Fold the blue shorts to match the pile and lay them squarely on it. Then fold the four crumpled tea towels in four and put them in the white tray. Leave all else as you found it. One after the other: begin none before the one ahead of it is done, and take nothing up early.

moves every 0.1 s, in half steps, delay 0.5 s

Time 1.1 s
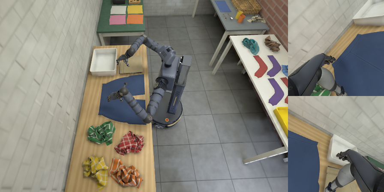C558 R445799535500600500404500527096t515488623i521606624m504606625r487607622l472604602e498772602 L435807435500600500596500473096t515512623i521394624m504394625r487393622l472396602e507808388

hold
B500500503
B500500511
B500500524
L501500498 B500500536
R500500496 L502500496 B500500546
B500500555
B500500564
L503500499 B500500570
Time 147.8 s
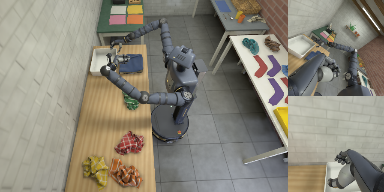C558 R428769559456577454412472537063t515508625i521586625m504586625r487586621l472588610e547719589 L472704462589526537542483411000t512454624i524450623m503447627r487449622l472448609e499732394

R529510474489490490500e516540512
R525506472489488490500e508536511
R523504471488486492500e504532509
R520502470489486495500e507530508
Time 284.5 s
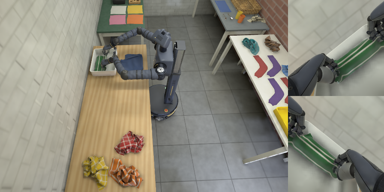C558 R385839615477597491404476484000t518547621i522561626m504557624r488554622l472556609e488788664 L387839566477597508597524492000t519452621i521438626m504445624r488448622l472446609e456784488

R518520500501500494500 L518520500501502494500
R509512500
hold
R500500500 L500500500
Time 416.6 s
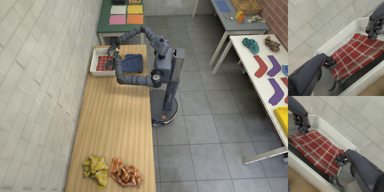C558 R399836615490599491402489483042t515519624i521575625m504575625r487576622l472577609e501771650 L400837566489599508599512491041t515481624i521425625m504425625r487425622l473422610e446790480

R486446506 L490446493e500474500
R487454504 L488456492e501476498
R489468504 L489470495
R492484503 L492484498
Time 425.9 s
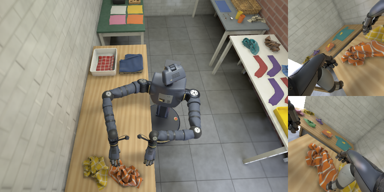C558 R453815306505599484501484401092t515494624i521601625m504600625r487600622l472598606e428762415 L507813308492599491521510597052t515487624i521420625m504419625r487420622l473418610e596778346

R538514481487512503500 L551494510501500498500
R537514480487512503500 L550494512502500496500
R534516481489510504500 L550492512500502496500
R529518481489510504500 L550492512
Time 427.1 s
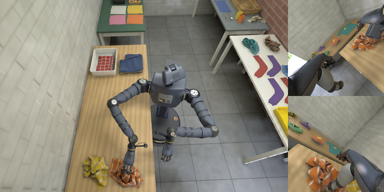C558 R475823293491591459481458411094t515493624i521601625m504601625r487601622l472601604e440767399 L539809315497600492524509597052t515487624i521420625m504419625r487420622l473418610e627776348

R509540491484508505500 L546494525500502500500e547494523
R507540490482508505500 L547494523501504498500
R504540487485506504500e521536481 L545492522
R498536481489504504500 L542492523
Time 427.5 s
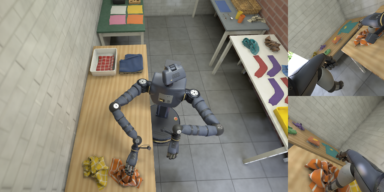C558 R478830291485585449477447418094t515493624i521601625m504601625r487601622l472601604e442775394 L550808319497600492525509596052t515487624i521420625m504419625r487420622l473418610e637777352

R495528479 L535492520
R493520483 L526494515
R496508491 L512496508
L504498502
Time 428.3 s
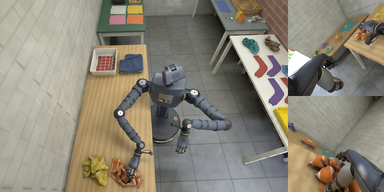C558 R479842284479576439475436428094t515493624i521601625m504601625r487601622l472601604e449787389 L565805328498600492527509596052t515487624i521420625m504419625r487420622l473418610e653776361

hold
hold
R503498499
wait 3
R496502498
R495508497
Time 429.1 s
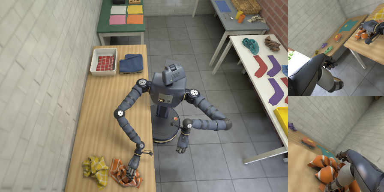C558 R479842284479576439475436428094t515493624i521601625m504601625r487601622l472601604e449788389 L565805328498600492527508596052t515487624i521420625m504419625r487420622l473418610e653776361

R496512496
R496510496
R497506496
hold
R498504499
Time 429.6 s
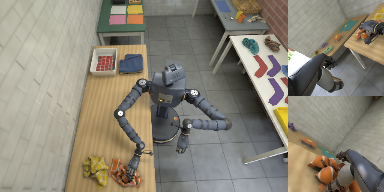C558 R478843284478576439475436428094t515493624i521601625m504601625r487601622l472601604e449788389 L565805328498600492527508596052t515487624i521420625m504419625r487420622l473418610e653776361

Rt501499500
R499504502
R501504507t500498500
R503504513
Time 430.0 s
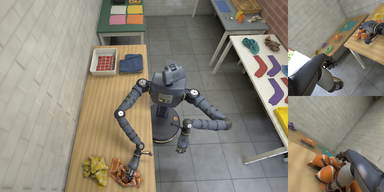C558 R478844283479577439474436428093t515493624i521601625m504601625r487601622l472601604e450789388 L565805328498600492527509596052t515487624i521420625m504419625r487420622l473418610e653776361

R503504517
R505504522t500496499
R505504527
R505504530t500495499
R505506531
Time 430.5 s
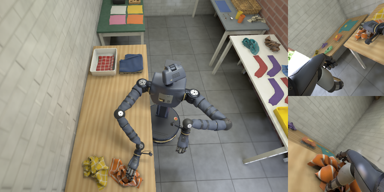C558 R478844285479576439474436428092t515495625i521601625m504601625r487601622l472601604e449789389 L565805328498600492527508596052t515487624i521420625m504419625r487420622l473418610e653776361

R505506534t500494498
R506506537
R506506537t500493498
R507506535t500493498
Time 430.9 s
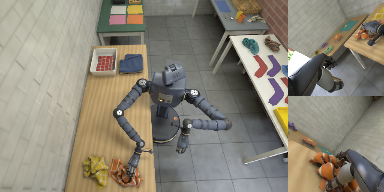C558 R479844290479576439474435428092t515494625i521601625m504601625r487602622l472601604e446789391 L565805328498600492527508596052t515487624i521420625m504419625r487420622l473418610e653776361

R507506535
R506506537t500493498
R506506537t500493498
R506506537t499493498
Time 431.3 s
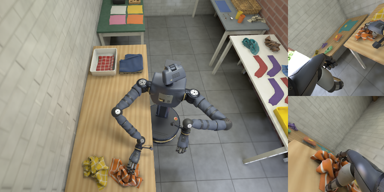C558 R480844297479576439474435428092t515494625i521601625m504601625r487601622l472601604e443789394 L565805328498600492527508596052t515487624i521420625m504419625r487420622l473418610e653776361

R505506534t499493498
R505506531t499493498
R506506528
R504506524
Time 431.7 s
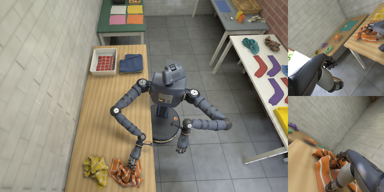C558 R481844305479576439474435428093t515493624i521601625m504601625r487601622l472601604e440789396 L565805328498600492527508596052t515487624i521420625m504419625r487420622l473418610e653776361

R503506517t500493498
hold
Rt500493498
hold
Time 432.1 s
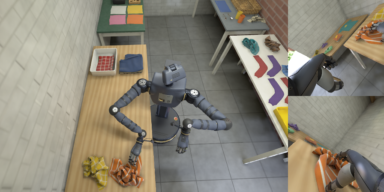C558 R482844310479576439474435428094t515493624i521601625m504601625r487601622l472601604e437790399 L565805328498600492527508596052t515487624i521420625m504419625r487420622l473418610e653776361

hold
R501502503503504499500t500508500i500492500m500492500r500493500l500494503
R501498503508508497500t500513500i500488500m500488500r500489500l500491504
R502490501511512496500i500489500m500488500r500489500l500490504
R502482501512514495500t500512500i500490500m500488500r500489500l500490503
R504482502514516494500t500513500i500489500m500488500r500489500l500489501
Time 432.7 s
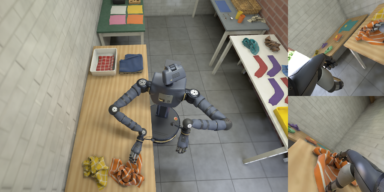C558 R483844312479576439474435428094t515492624i521601625m504601625r487601622l472601604e437790399 L565805328498600492527508596052t515487624i521420625m504419625r487420622l473418610e653776361

R504486500514516494500t500514500i500490500m500488500r500489500l500487501e518484482
R504492500513516491500i500490500m500495500r500489500l500494500e517488484
R504496502513516491500t500503500i500495500m500495500r500495500l500495500e516494486
R505500503512516490500t500502500i500496500m500497500r500496500
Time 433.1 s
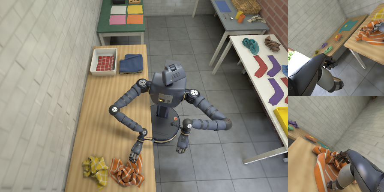C558 R483842313476581447467442426068t515505624i521588626m504588625r487589622l472590609e438789398 L565805328498600492527508596052t515487624i521420625m504419625r487420622l473418610e653776361

R505502503512516490500t501504499i500497499
R507504504510516489500t500501500i500499500
R509504504510516489500t500506499i500496499m500498499
R509506504510516489500t500499501i500501500m500499500
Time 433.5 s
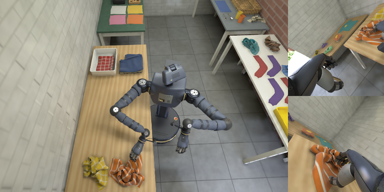C558 R484840313476587457456451425044t515518624i521577626m504578625r487577622l472579609e441786395 L565805328498600492527508596052t515487624i521420625m504419625r487420622l473418610e653776361

R510506503510516489500
R510508503511516487500e518502487
R508508502511516487500e518500487
R507510504512516490500
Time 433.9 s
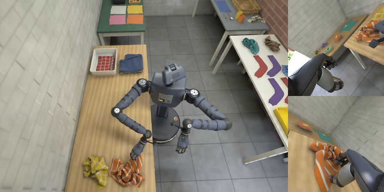C558 R485841314478592467444460427039t515520624i521574625m504575625r487575622l472577609e444787392 L565805328498600492527508596052t515487624i521420625m504419625r487420622l473418610e653776361

R505510503512516490500
R506510501510516489500
R502512501510516489500
R500514500511516487500
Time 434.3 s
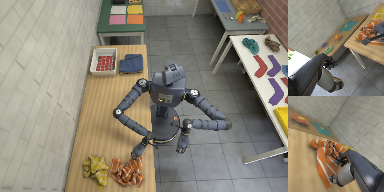C558 R487843316484596478431473433039t515520625i521574625m504574625r487575622l472577609e448788390 L565805328498600492527508596052t515487624i521420625m504419625r487420622l473418610e653776361

R498516499509516487500
R498520499509516487500
R498522499509516487500
R498518499505512489500
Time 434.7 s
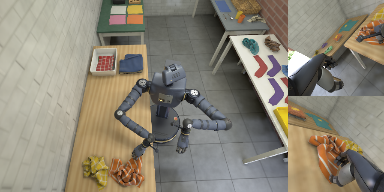C558 R489845316488598486423482439039t515520625i521574625m504574625r487575622l472577609e451790388 L565805328498600492527508596052t515487624i521420625m504419625r487420622l473418610e653776361

R498514499504508493500
R500508500502504496500
R500502500501502498500
hold
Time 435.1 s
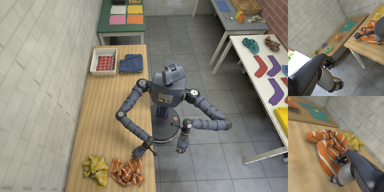C558 R489850316498600495414496449039t515520625i521574625m504574625r487575622l472577609e453793387 L565805328498600492527508596052t515487624i521420625m504419625r487420622l473418610e653776361

hold
R500500500499500502500
R502502501496500507500
R504502502494498513500
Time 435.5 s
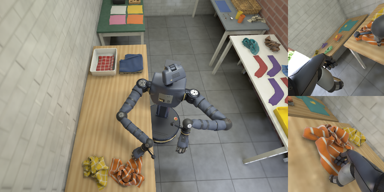C558 R489852316502600497412500453039t515520625i521574625m504574625r487575622l472577609e453795387 L565805328498600492527508596052t515487624i521420625m504419625r487420622l473418610e653776361

R502502501
R500506500498500504500
hold
Rt500502500i500497500m500498500r500497500l500497500
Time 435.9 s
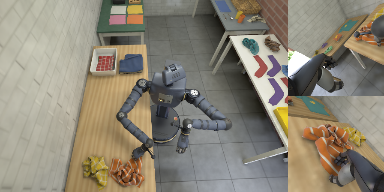C558 R489852316498600495412496453039t515520625i521574625m504574625r487575622l472577609e454795386 L565805328498600492527508596052t515487624i521420625m504419625r487420622l473418610e653776361

R500506500t501507499
R501506503t501514497i500494499m500496499r500495500l500495500
R501506503t502524494i500490498m500494498r500495500l500495500
Rt502523493i500489497m500493498r500495500l500495500
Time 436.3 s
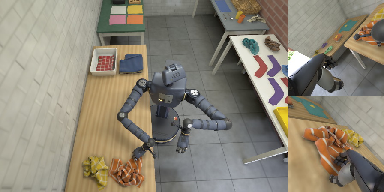C558 R489852316496600494412493453039t515520625i521574625m504574625r487575622l472577609e454795386 L565805328498600492527509596052t515487624i521420625m504419625r487420622l473418610e653776361

R502502501t502522492i500487497m500492498r500496500l500496500
R504500502t502514495i500490498m500493499r500496500l500496500
R504502502i500492498m500494499r500496500l500495500
R504502502t501510496i499491497m500495499r500495500l500495500
R504504502t501512495i499489497m500494499r500495500l500495500
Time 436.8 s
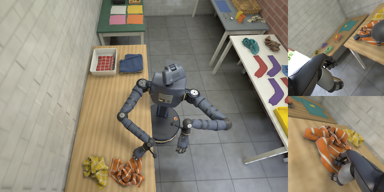C558 R489853317496600494412493453015t516537621i521565624m504568624r487569622l472571609e455795386 L565805328498600492527508596052t515487624i521420625m504419625r487420622l473418610e653776361

R504504502m500494499
R504504502m500494499
R505504503t501513494i500487496m500493499r500497500l501498500
Rt502514493i500486495m500493498l501498500
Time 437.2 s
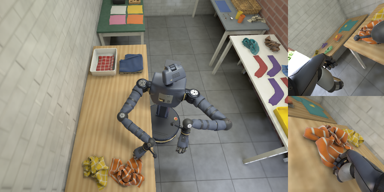C558 R490853317495600494412493453000t517547618i521561623m504562623r487563622l472565609e455795386 L565805328498600492527508596052t515487624i521420625m504419625r487420622l473418610e653776361

R504506502l500498500
R504506502t501515493i499486495m501493498r500499499l500498500
hold
R502504501r500499500
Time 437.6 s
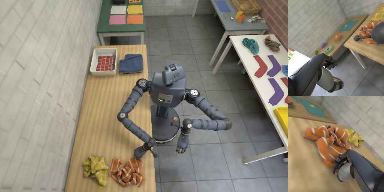C558 R490853317495600494412493453000t517547619i521561624m504561624r487559622l472561609e455795386 L565805328498600492527508596052t515487624i521420625m504419625r487420622l473418610e653776361

Rt501516493i500485495m500493498l500499500
Rm500492497r500499500
Ri499484494r500499500l500499500
Rt501517492r500498500l500499500
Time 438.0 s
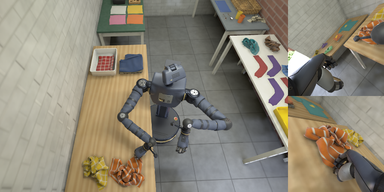C558 R491852317495600494412493453000t517547620i520561625m505560624r487557622l473559609e455795386 L565805328498600492527508596052t515487624i521420625m504419625r487420622l473418610e653776361

Ri499483494m500491497l500499500
hold
Rl500499500
Ri499482493
Rt501518491r500499500l500499500
R498496504500498500500
R496484504
R494466504500498500500m501490496
R491452504499496502500
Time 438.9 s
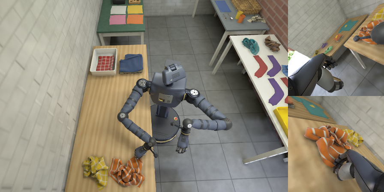C558 R491852317495600494412493453000t517547620i522561626m504559625r487555622l472556609e455795386 L565805328498600492527508596052t515487624i521420625m504419625r487420622l473418610e653776361

R490446506499496502500
R492446507497496501500l500499500
R490448506499496502500
R491450504499494502500e488466505
R494458504
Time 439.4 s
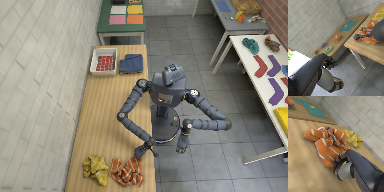C558 R490846318494600493413492451000t517547620i522561626m504559626r487554622l472556609e453792387 L565805328498600492527508596052t515487624i521420625m504419625r487420622l473418610e653776361

R496468504499498502500
R496484503
hold
R500500500
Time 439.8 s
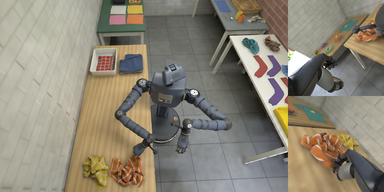C558 R488836319494599492415491449000t518547620i522561626m504559626r487554622l472555609e450786388 L565805328498600492527508596052t515487624i521420625m504419625r487420622l473418610e653776361

hold
hold
R500500500
hold
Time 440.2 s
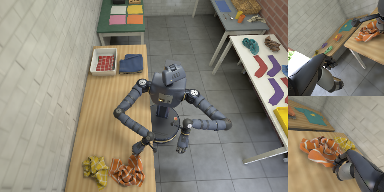C558 R487831320493599491416490447000t518547620i522561626m504559626r487554622l472555609e449784389 L565805328498600492527508596052t515487624i521420625m504419625r487420622l473418610e653776361

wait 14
R500500509500498500500
R497502519500496500500
R496504530500496500500
R495506538500494500500
R495508542500494500500
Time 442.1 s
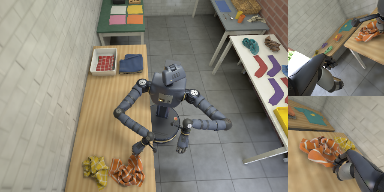C558 R487831320493599492416490447000t518547620i522561626m504559626r487554622l472555609e449784389 L565805328498600492527508596052t515487624i521420625m504419625r487420622l473418610e653776361

R495508542501494498500
R495506542501494498500
R495506542500494500500
R495506542502494501500e479498521
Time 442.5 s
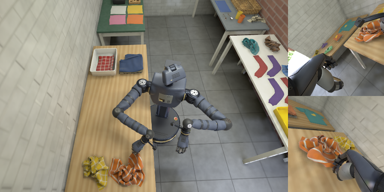C558 R486831326493599491418489444000t518547620i522561626m504559626r487554622l472555609e445785392 L565805328498600492527508596052t515487624i521420625m504419625r487420622l473418610e653776361

R493506541502494501500e478498522
R494506539500494500500e480498522
R495508542500494500500
R495506542500492500500
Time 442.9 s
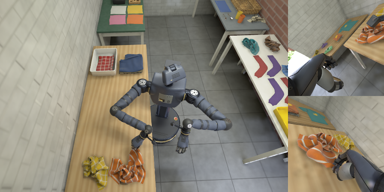C558 R485833336494599490420490440000t518547620i522561626m504559626r487554622l472555609e439786396 L565805328498600492527508596052t515487624i521420625m504419625r487420622l473418610e653776361

R493506541502492501500
R493506541503492499500
R493506541501492498500
R493506541500492500500
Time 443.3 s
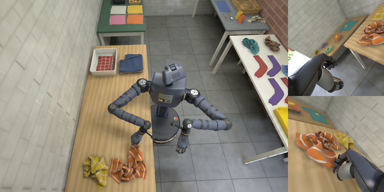C558 R484835345494599490423489437000t518547620i522561626m504559626r487554622l472555609e435786401 L565805328498600492527508596052t515487624i521420625m504419625r487420622l473418610e653776361

R493508541500492500500
R493508541500492500500
R491506540502492501500
R493504532502494501500e487494522
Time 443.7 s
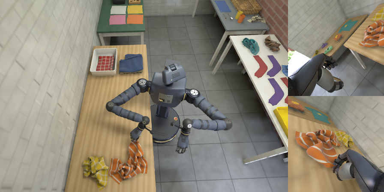C558 R482836353495599490427490432000t518547620i522561626m504559626r487554622l472555609e430787407 L565805328498600492527508596052t515487624i521420625m504419625r487420622l473418610e653776361

R496502522500496500500
R499502511
R500500504
hold
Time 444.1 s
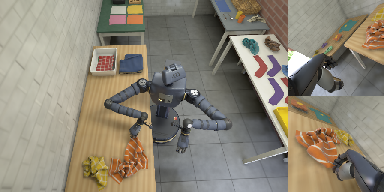C558 R480837362495599490432490428000t518547620i522561626m504559626r487554622l472555609e425788414 L565805328498600492527508596052t515487624i521420625m504419625r487420622l473418610e653776361

hold
hold
hold
L498500499500502500500r500499500l500499500
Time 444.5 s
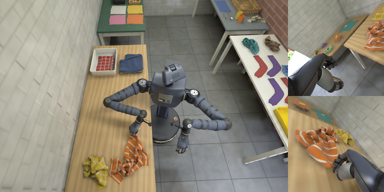C558 R480838364496599490432490427000t518547620i522561626m504559626r487554622l472555609e424787416 L565805328498600492527508596052t515487624i521420625m504419625r487420622l473418610e653776361

L489504499500506500500t500509500i500491500m500492500r500491500l500494500
L479508496499512502500t500512500i500487500m500488500r500487500l500490498
L466512492499522502500
L458516490500528500500i500495500l500495498
L454522488498530499500l499495498
L453524488497532501500
L453524486499532502500
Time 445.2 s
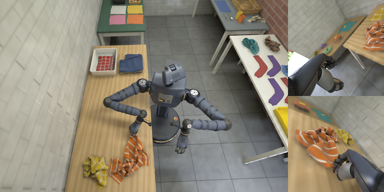C558 R480838364496599490432490427000t518547620i522561626m504559626r487554622l472555609e424787416 L562806327497600492533509594070t515495625i521410625m504411625r487410622l473410609e652777360

L456526485499530502500
L456528485499530502500
L456530485499530502500e477512488
L457532483499530502500
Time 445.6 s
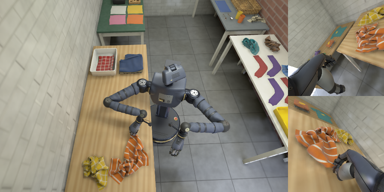C558 R480838364496599490432490427000t518547620i522561626m504559626r487554622l472555609e424787416 L552811324495600492554509584076t515499624i521407625m504408625r487407622l473409608e648780358

R500500500 L457532483499530502500
L457534483499530502500
L458534481499530502500
L460534482499532502500
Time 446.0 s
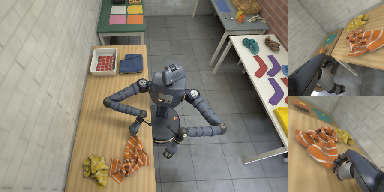C558 R480838364496599490432490427000t518547620i522561626m504559626r487554622l472555609e424787416 L543817321493600493571510569076t515499624i521407625m504408625r487407622l473409608e643783355

L461536480499532502500
L460538478499530502500
L460542473499530502500
L461544471498530504500
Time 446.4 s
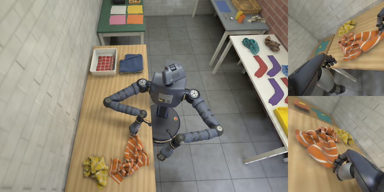C558 R480838364496599490432490427000t518547620i522561626m504559626r487554622l472555609e424787416 L533825317491599495585510551076t515499624i521407625m504408625r487407622l473409608e637787352

L462544472498530504500
L465546476498530504500
L466550479498528504500
L467552481499524502500
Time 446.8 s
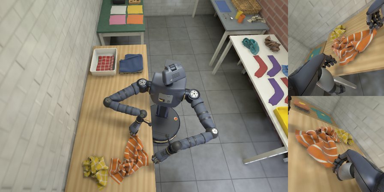C558 R480838364496599490432490427000t518547620i522561626m504559626r487554622l472555609e424787416 L525833312489599497595511530076t515499624i521407625m504408625r487407622l473409608e628793349

L469552487497520501500
L477544493497514501500
L486534497
L494518499500502500500
